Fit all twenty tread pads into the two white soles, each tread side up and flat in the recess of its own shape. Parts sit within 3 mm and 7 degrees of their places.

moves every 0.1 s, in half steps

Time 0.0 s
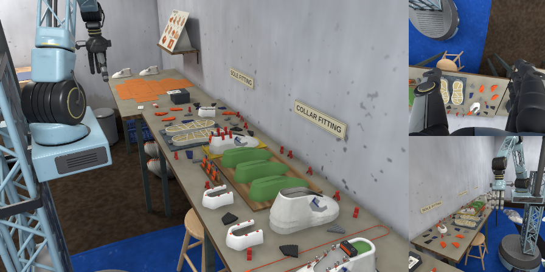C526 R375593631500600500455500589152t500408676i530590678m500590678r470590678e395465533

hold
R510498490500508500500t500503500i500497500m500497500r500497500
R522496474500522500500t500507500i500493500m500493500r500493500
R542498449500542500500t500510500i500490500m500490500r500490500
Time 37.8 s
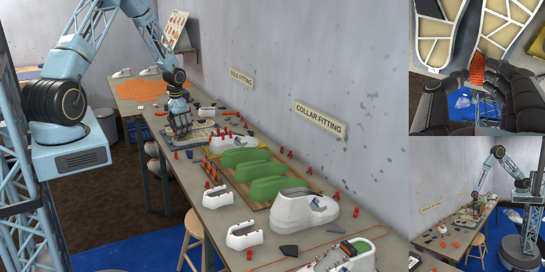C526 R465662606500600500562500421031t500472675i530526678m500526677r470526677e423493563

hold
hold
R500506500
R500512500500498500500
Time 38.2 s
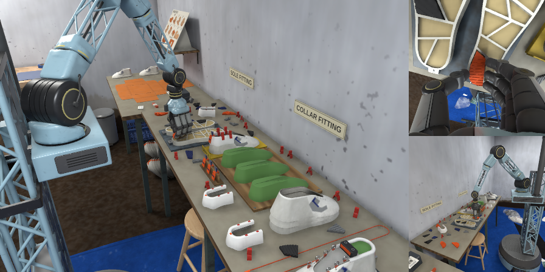C526 R465662607500600500562500422031t500472675i530526678m500526677r470526677e423494564

R500514500
R500510500
R500506500
R500504500t500503499m500498500r500498500
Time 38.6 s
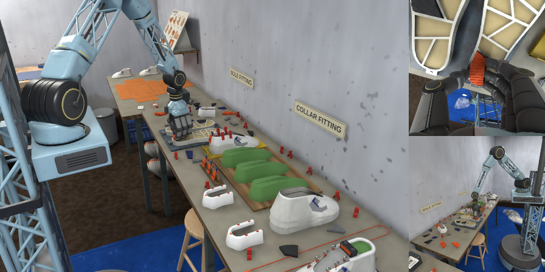C526 R465664607500600500563500422031t500472675i530526678m500526677r470526677e424495565

Rt500501500i500499500m500499500r500499500
Rt500499500i500501500m500501500r500501500
hold
Rt500499500i500501500m500501500r500501500
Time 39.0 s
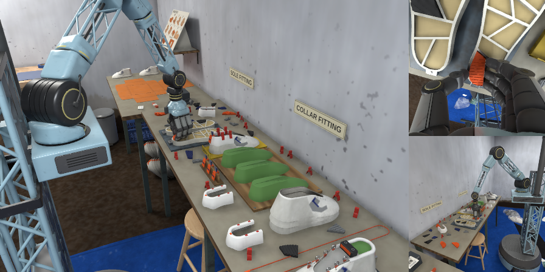C526 R465665607500600500563500422033t500470676i530527678m500527678r470527678e424495565

Rt500499500i500502500m500502500r500501500
Rt500497500i500504500m500503500r500503500
Rt500497500m500503500r500504500
Rt500497500m500503500
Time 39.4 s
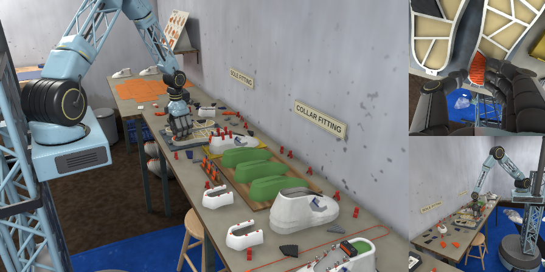C526 R465665607500600500563500422038t500468676i530531678m500530678r470530678e424495565

hold
R500498500
R500490500
R501482499e502488489
R501474499
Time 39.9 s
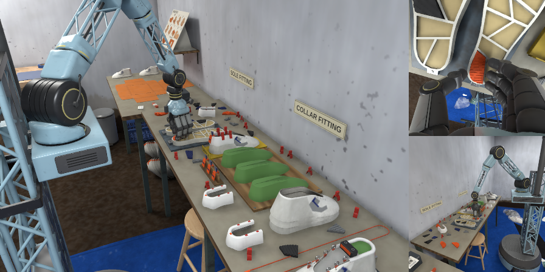C526 R465663607500600500563500422041t500467676i530531678m500531678r470531678e424494564

R501472499
R499482501
hold
R500500500
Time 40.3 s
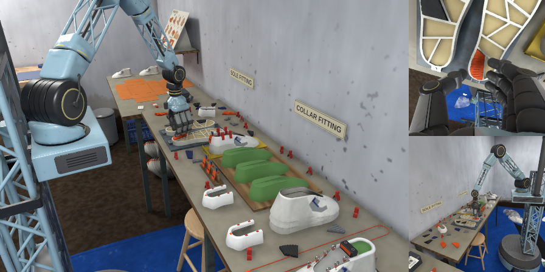C526 R465659607500600500563500422041t500467676i530531678m500531678r470531678e423492562

hold
hold
hold
R508492483500512500500t500497500i500503500m500502500r500503500
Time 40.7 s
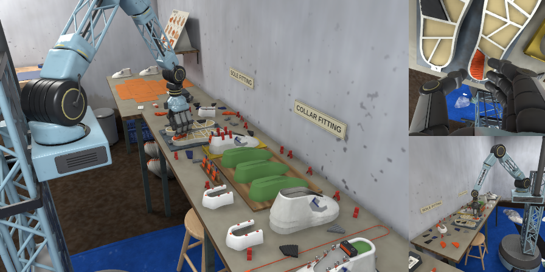C526 R465659607500600500563500422041t500467676i530531678m500531678r470531678e423492562

R516484465500526500500
R526480440500544500500t500498500
R535482421500560500500
R543484404500572500500
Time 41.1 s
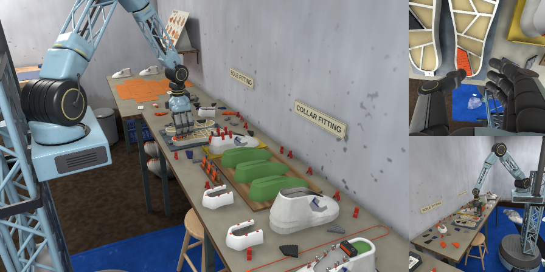C526 R470656596500600500537500407045t500464676i530534678m500533678r470534678e423488558

R547482399500578500500
R547482396499580501500
R546484398499580501500
R543488404499576501500
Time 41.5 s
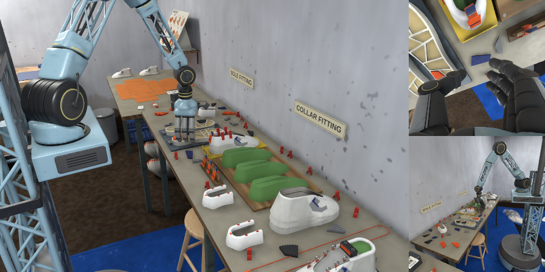C526 R480652574500600501481500402046t500464676i530534678m500533678r470534678e426483551

R538492412499568499500
R530494432499552499500
R520496455499534499500
R512500478497516500500
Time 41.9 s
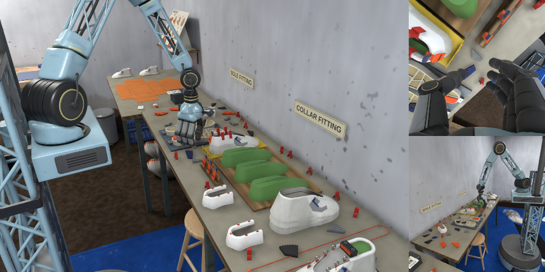C526 R486651560500600501444501417046t500464676i530534678m500533678r470534678e429482548

R504504493
R500504500500500500500
hold
hold
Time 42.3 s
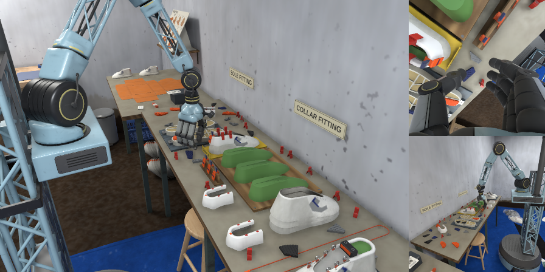C526 R487651559500600500442500418046t500464676i530534678m500533678r470534678e429482548

hold
R500514500500502500500
R503532500500506500500
R503554500500508500500
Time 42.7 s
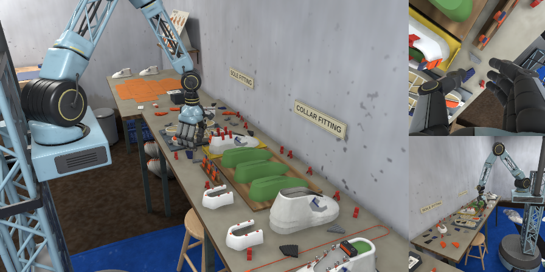C526 R487653559500600500442500419046t500464676i530534678m500533678r470534678e431484550

R501566501500508500500
R501558501
R501540501500502500500
R500520500
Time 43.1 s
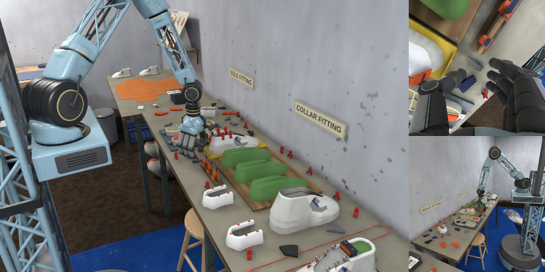C526 R487666559500600500438500422046t500464676i530534678m500533678r470534678e439492554

R497510500
hold
hold
hold
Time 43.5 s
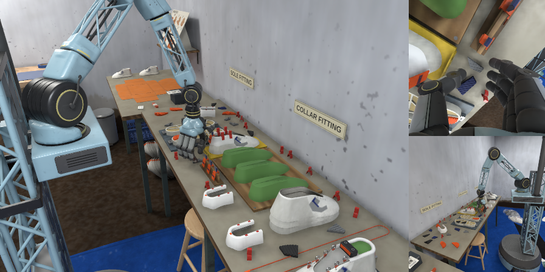C526 R487667559500600500438500422046t500464676i530534678m500533678r470534678e440492554

R501512499
R501524499
R501526499
R500520500
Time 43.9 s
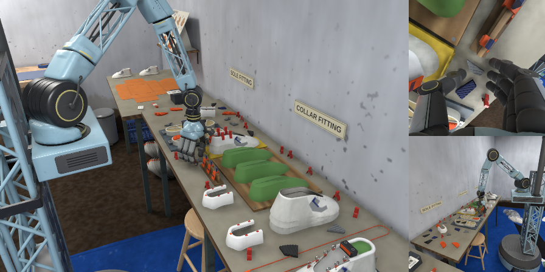C526 R487671559500600500438500422046t500464676i530534678m500533678r470534678e443495555

R499514499
R500510500
hold
R500504500
Rt500501500i500499500m500499500r500499500
Rt500504500i500495500m500495500r500495500
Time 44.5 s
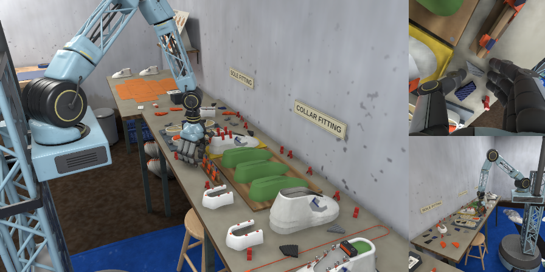C526 R487673559500600500438500422045t500465675i530534678m500533678r470534678e445496555

Rt500508500i500492500m500492500r500492500
Rt500510500i500490500m500490500r500490500
Rt500503500i500499500m500499500r500499500
Rt500506499i500499500m500498500r500498500
